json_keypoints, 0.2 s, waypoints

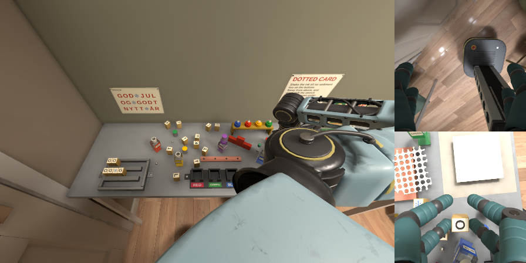R 76 -544 102, -33 -28 -90, -64 77 0, 17, tips 19 -16 131, 19 17 131, -19 19 132, -19 -19 132. L 281 258 297, 0 0 -100, 0 -100 0, 112, tips 19 66 131, 19 -66 131, -19 -66 131, -19 66 131. Base. Head -46 50. Camera 104 -56 596, 45 -46 -77, -71 -70 0
{"right": {"points": [115.3, -510.8, 210.5, 87.3, -558.3, 102.3, 63.8, -530.0, 102.2], "thumb": [18.6, -16.4, 131.2], "index": [18.6, 16.5, 131.2], "middle": [-18.6, 18.5, 132.0], "ring": [-18.6, -18.9, 132.0]}, "left": {"points": [280.9, 257.7, 417.4, 280.8, 191.9, 297.3, 280.7, 323.6, 297.4], "thumb": [18.6, 66.1, 131.1], "index": [18.6, -66.1, 131.0], "middle": [-18.6, -66.1, 131.0], "ring": [-18.6, 66.1, 131.0]}, "base": [0.0, 0.0, 0.000], "head": [-0.794, 0.873]}

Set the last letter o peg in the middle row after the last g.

{"right": {"points": [159.2, -471.3, 256.4, 131.8, -519.2, 148.2, 107.8, -490.9, 148.1], "thumb": [18.6, -16.6, 131.3], "index": [18.6, 16.6, 131.5], "middle": [-18.6, 14.6, 130.9], "ring": [-18.6, -14.9, 131.0]}, "left": {"points": [280.8, 258.2, 417.5, 280.8, 192.2, 297.6, 280.7, 323.9, 297.4]}}
